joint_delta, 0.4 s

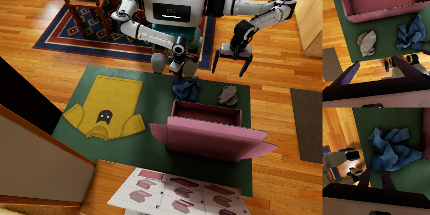R joints 103 -3 -103 88 -76 78 16, 382 87 20, 0 0 -100, 95 -31 0, 33. L joints 131 71 -114 115 108 -98 43, 375 340 131, 0 0 -100, 0 -100 0, 128. Torso joints 207. Base. Camera 1058 180 903, -46 -15 -87, -22 97 -5

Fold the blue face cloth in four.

R497500497501496496502500
